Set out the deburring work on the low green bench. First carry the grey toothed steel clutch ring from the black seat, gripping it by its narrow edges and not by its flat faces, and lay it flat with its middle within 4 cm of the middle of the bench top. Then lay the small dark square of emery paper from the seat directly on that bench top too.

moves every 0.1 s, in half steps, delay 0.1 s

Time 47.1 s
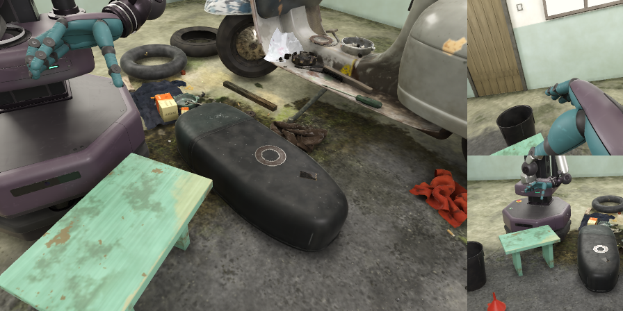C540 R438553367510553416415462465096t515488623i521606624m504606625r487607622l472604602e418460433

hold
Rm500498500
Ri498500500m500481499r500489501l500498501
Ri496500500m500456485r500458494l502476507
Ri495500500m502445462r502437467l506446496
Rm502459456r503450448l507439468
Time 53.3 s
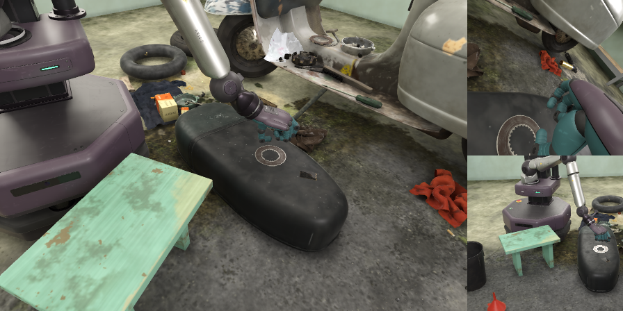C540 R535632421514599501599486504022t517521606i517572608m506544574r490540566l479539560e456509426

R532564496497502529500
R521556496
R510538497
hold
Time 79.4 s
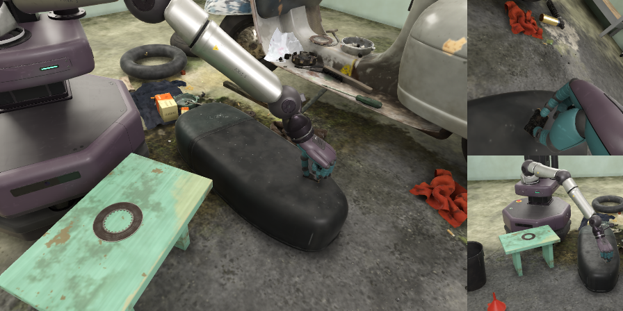C540 R557639399498600501595502468009t515529624i516561625m507544574r490540566l479539560e460534412

hold
Ri498513503
Ri498514502
Ri498515502
Ri498516502
hold
Ri497517502
Rt500501501i498514503
R491518501t500505500i499501502
Ri500499501
R491520501t501506499i501496500
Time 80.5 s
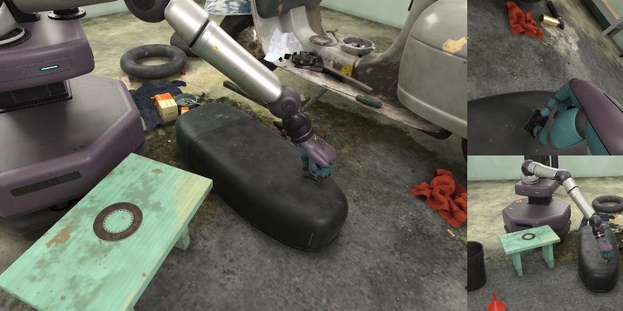C540 R557639399498600501595502469006t515532625i515562626m507544574r490540566l479539560e460534412

Rt501505500i501495500
Rt500504500
R488522502t500503500i501495500
Rt500504500i501493500
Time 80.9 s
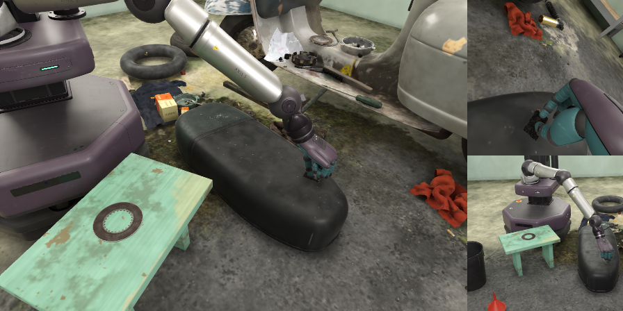C540 R557639399499600501595501468000t515537624i516559626m507544574r490540566l479539560e460534412

Rt500504500i501493499
R486524503t500504500i501492498
Rt500505500i502491497
Rt500505500
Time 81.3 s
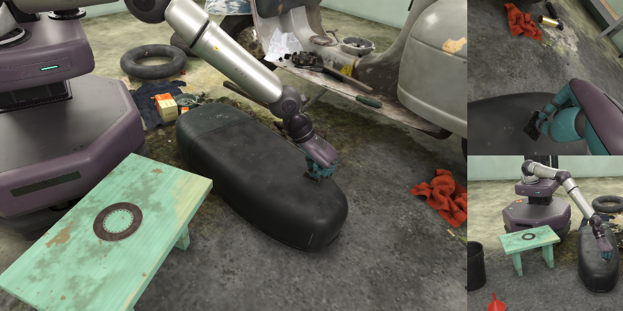C540 R557639399499600501595501468000t515542624i516556627m507544574r490540566l479539560e460535412

Ri501492498
Rt500504500
hold
Ri501494498
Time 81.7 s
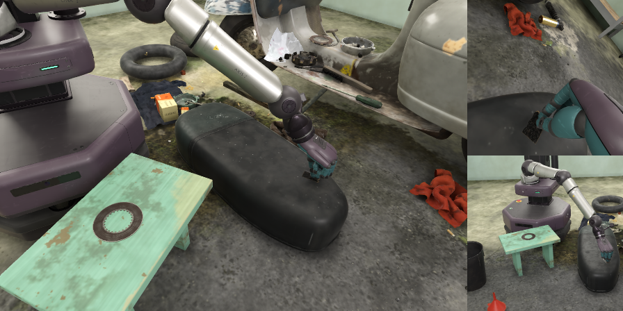C540 R557639399499600501595501468000t515544625i516555627m507544574r490540566l479539560e460534412

Rt501510496i503486495m500500499r500500499l500500499
Rt502518493i504479492m500500497r500500497l501500497
R486526503t502523491i505474489
R498500499500500500500t502521491
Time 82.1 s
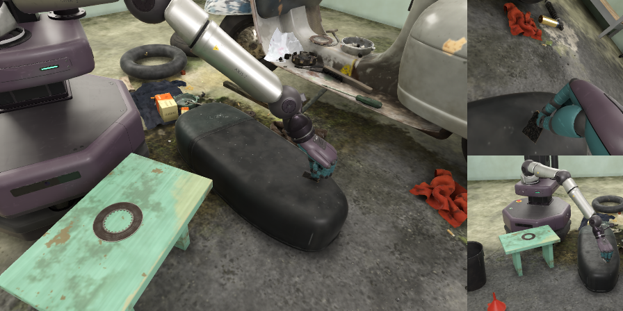C540 R557639399499600501595501468000t515546625i516555626m507544572r490540564l479539558e460535412

R491504501501500503500t502510496i503484494l500501500
R487504501500500504500t501493499i500501498m500500502r500500502l500500502
R486498503t501484500i499511499m500499503
R488492502t500485499l500500502
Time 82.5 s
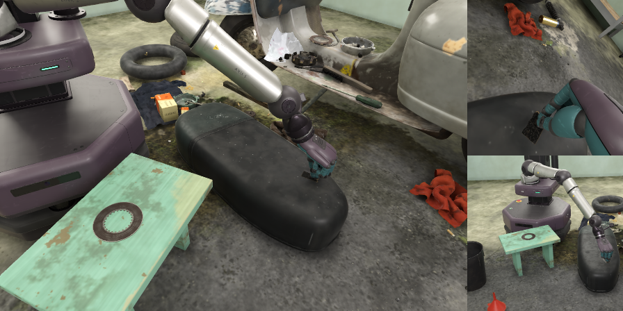C540 R557639399498600501595502468000t515542624i516555625m507544572r490540564l479539558e460533412

Rt500488500i499512500r500500501l500500501
Ri499509500
Ri500502500
hold
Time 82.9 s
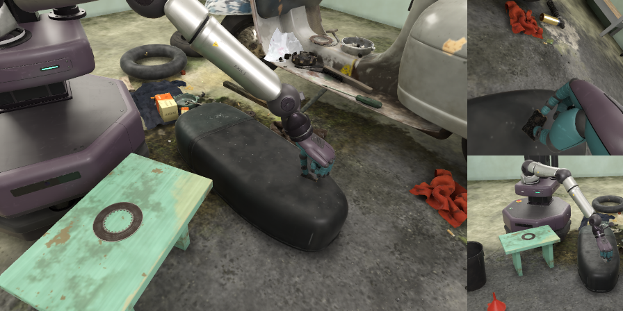C540 R556638399497600501595503468013t515528624i515568625m507543574r490540566l479539559e460532412

Ri500498500
hold
R497498501500506500500
R495498502500518500500i500499500
R492498503500530500500
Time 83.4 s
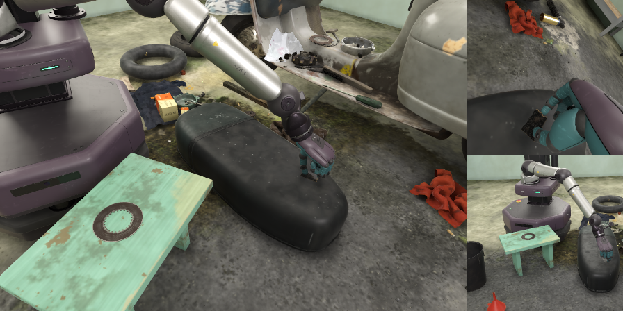C540 R555638399497600501594503467013t515527624i515567625m507543574r490540566l479539559e460532413

R492496503500536500500
R495496502500530500500
hold
hold
